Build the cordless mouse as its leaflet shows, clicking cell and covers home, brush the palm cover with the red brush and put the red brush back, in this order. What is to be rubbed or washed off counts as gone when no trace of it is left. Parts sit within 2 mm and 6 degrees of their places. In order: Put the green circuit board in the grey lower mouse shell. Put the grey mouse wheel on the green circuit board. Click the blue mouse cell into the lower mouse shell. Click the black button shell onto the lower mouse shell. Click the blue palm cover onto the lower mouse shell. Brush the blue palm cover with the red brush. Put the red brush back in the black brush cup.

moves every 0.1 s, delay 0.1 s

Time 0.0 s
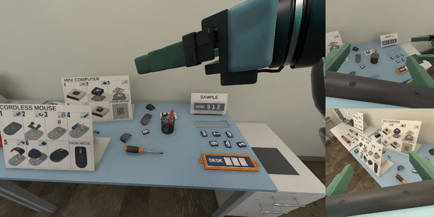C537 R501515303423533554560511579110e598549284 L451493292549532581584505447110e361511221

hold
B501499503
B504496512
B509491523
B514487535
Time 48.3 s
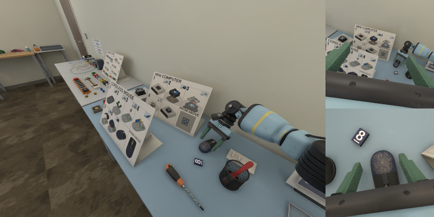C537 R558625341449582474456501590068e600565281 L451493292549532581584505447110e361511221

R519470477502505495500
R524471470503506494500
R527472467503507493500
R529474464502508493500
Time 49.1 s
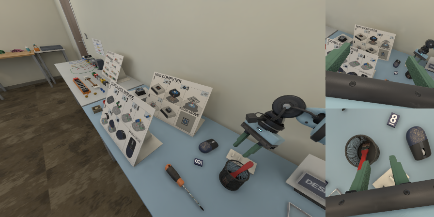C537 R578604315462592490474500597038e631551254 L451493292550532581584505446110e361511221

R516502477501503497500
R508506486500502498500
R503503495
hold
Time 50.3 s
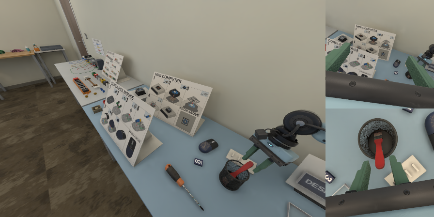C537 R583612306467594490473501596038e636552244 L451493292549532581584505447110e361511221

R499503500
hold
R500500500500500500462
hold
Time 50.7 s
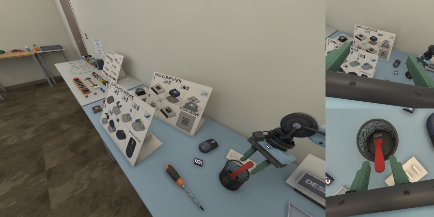C537 R582613306467594490473501596038e636553244 L451493292549532581584505447110e361511221

R500500500
hold
hold
hold
R505488501
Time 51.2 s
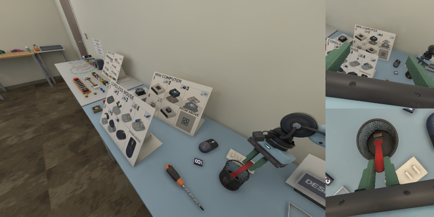C537 R582613306467594490473501596018e636553244 L451493292549532581584505447110e361511221

R510476503
R512469504
R513469503
R513468503
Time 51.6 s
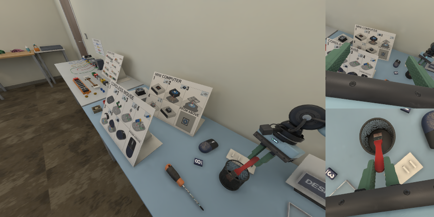C537 R585605307467594490473501596018e637550243 L451493292549532581584505447110e361511221

R513468503e500487500
R511468504500502500500
R508471505500506500500
R494482507500515501500
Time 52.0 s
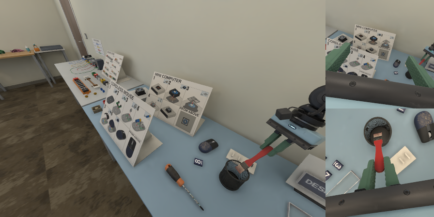C537 R591589309467594491475501597018e637544242 L451493292549532581584505447110e361511221

R480493509500524501500
R474501510500529502500
R475503509500531502500
R477504508500531502500
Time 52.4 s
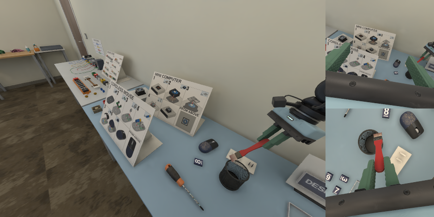C537 R583587313464593503511501599018e637544242 L451493292549532581584505447110e361511221

R478505508501531503500e500496499
R479505508501531503500
R481505507501531502500
R481506507501531502500
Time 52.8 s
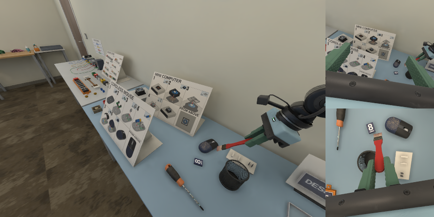C537 R575589316466592519550501587018e637543243 L451493292549532581584505447110e361511221

R482506507502531502500
R483506507502531501500
R483506506501532501500
R483506506501532501500
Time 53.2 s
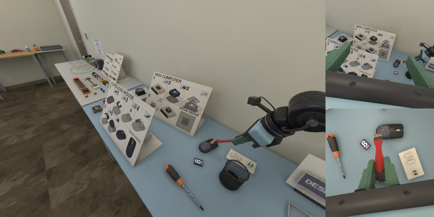C537 R566591320479591536587500550018e634543249 L451493292549532581584505447110e361511221

R484506505502531501500e484496525
R485507505502531501500e483496526
R484507505502531501500e478498530
R484508505502532500500e472500534
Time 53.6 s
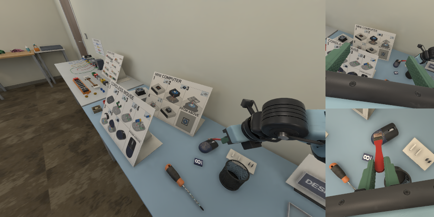C537 R560594322495590544599500511018e629542257 L451493292549532581584505447110e361511221

R484508504502532500500e468500534
R484509503501531500500
R484509503501531499500
R483510503502531499500
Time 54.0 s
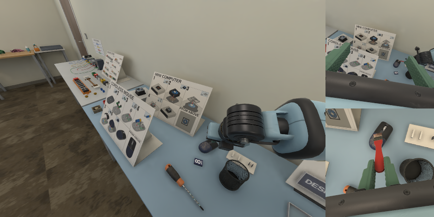C537 R553598324519589542591500460018e612543275 L451493292549532581584505447110e361511221

R482511502502531499500
R482513502501531499500e459502524
R483515501501529499500e460496520
R487514501501524499500e466495515
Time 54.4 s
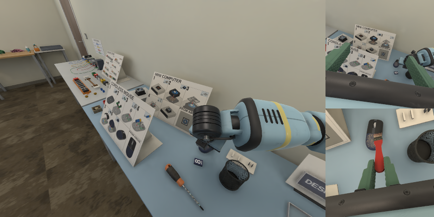C537 R546603325536587533568500426018e599545283 L451493292549532581584505447110e361511221

R492514500501518499500e475496510
R497508500501510500500e489496504
R499502500
hold
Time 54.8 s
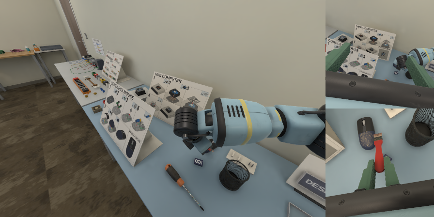C537 R542607325545586523545500411018e588543288 L451493292549532581584505447110e361511221

hold
R500500510499499500500
R500500521
R500503525500499499500
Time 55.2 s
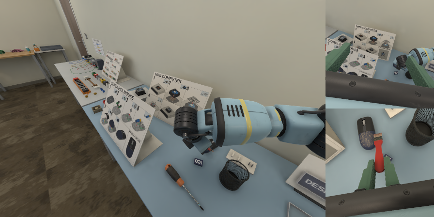C537 R542608328545586522545500411018e587543288 L451493292549532581584505447110e361511221

R500506523
R498508514
R495507503
R496505499
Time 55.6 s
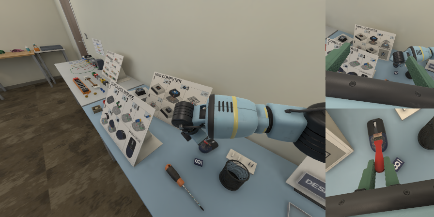C537 R542610335546586523546499411018e584545289 L451493292549532581584505447110e361511221

hold
hold
hold
R499499499500500501500
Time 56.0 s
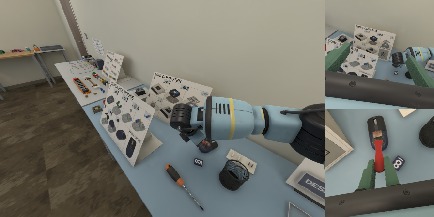C537 R541611335546586523546500411018e583546290 L451493292549532581584505447110e361511221

R498497498
R491498494
R484500491
R480503490
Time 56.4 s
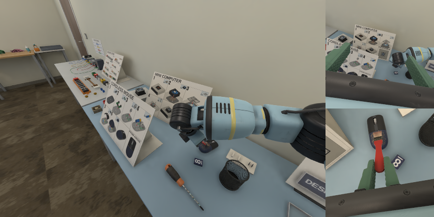C537 R538611333545586523546500411018e581546290 L451493292549532581584505447110e361511221

R481504491
R484506492
R488505493
R493496496
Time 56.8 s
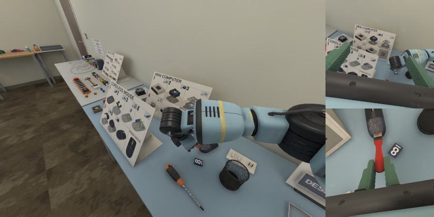C537 R531612330545586523546500411018e577547291 L451493292549532581584505447110e361511221

R501486499
R515484501
R527488502
R534498503
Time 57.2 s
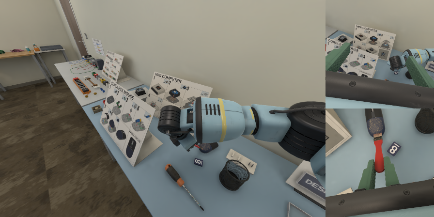C537 R534608329545586523546500411018e581544290 L451493292549532581584505447110e361511221

R533506503e527498492
R518510500
R501508497
R488505494
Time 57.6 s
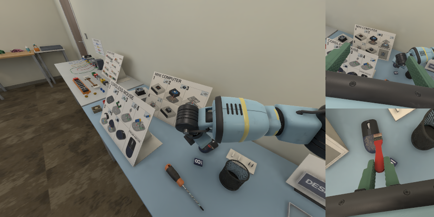C537 R544609330545586523546500411018e588544288 L451493292549532581584505447110e361511221

R482503491
R480503491
R481504491
R484506492
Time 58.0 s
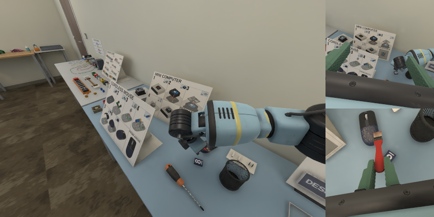C537 R537611326545586523546500411018e583545289 L451493292549532581584505447110e361511221

R487506494
R493496497
R500484500
R512482506
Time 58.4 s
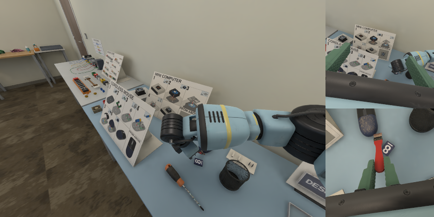C537 R532611324545586524546500411018e580545290 L451493292549532581584505447110e361511221

R523489511
R528498514
R527506513
R515510507
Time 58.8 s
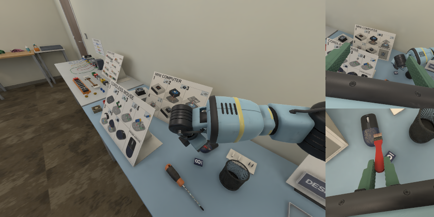C537 R541607328545586523546500411018e588544288 L451493292549532581584505447110e361511221

R501509500501500500500
R488505494
R482503491e487499504
R480503490
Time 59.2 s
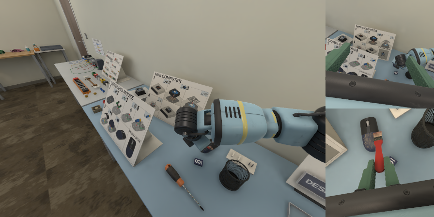C537 R541610328545586524546501411018e585545289 L451493292549532581584505447110e361511221

R481504491
R483506492
R487505494
R493495497
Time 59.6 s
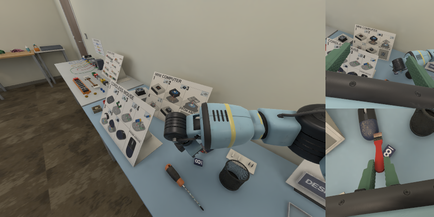C537 R533613324545586524546501411018e580547290 L451493292549532581584505447110e361511221

R500484500
R512483506
R522489511
R528498514
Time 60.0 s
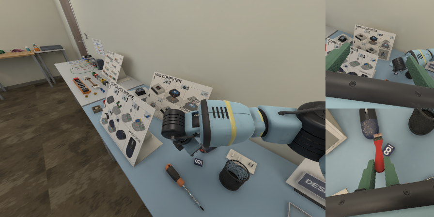C537 R536607326545586524546501411018e584544289 L451493292549532581584505447110e361511221

R528506513
R516510507
R500509500
R488505494
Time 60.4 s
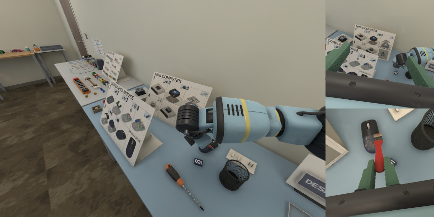C537 R544610330545586524546501411018e588545288 L451493292549532581584505447110e361511221

R482502491
R480503490
R481505491
R483506492
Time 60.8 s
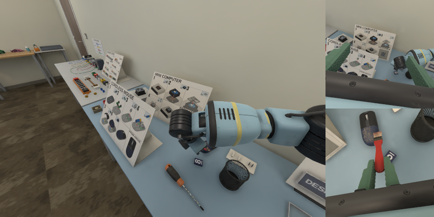C537 R537611326545586524546501411018e582547290 L451493292549532581584505447110e361511221

R487505494
R493495497
R500485501
R509483511e506486498
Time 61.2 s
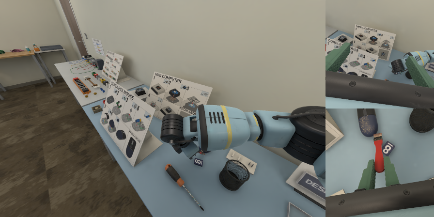C537 R532611324545586524546501411018e580546290 L451493292549532581584505447110e361511221

R517488520
R522497526
R522505525
R512509515
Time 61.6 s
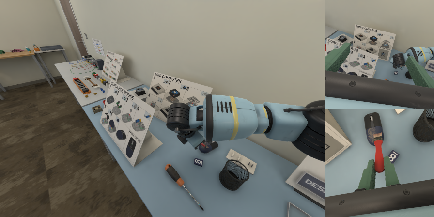C537 R538607331545586524546500411018e583544289 L451493292549532581584505447110e361511221

R499509503
R488506494
R482503490
R480503489
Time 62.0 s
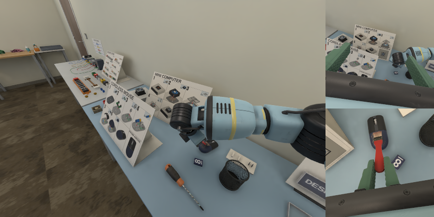C537 R538611334545586524546501411018e581546290 L451493292549532581584505447110e361511221

R481504490
R484506492
R487505494
R493496497
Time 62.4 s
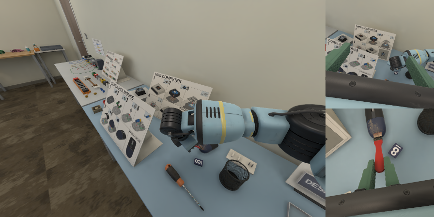C537 R531612330545586524546501411018e576548291 L451493292549532581584505447110e361511221

R499486499
R501488500
R501495500
hold
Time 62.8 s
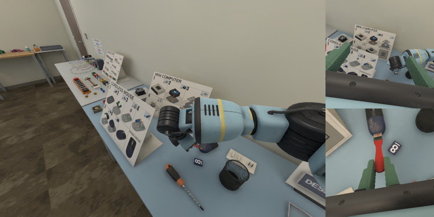C537 R530609329545586524546501411018e576546291 L451493292549532581584505447110e361511221

hold
R511496506
R522493512
R528497515
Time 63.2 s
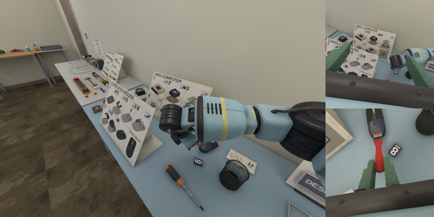C537 R534607332545586524546501411018e580545290 L451493292549532581584505447110e361511221

R528505514
R516509508
R500509500
R487505494
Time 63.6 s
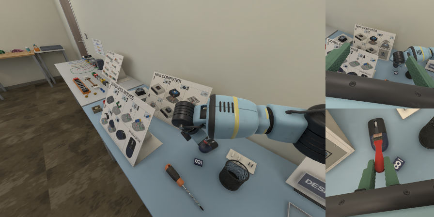C537 R541610335545586524546501411018e584546289 L451493292549532581584505447110e361511221

R481502490
R480503489e485499504
R481505490
R484506492
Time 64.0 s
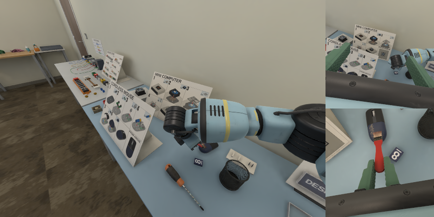C537 R533611331545586524546501411018e578546291 L451493292549532581584505447110e361511221

R488505494
R494495497
R500485502
R509484511
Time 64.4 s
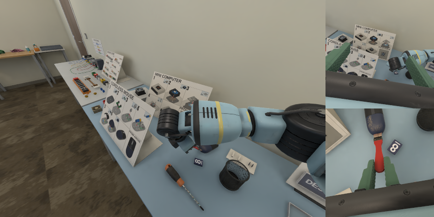C537 R530610329545586524546501411018e576547291 L451493292549532581584505447110e361511221

R517489520
R522498526
R521506526
R511510515
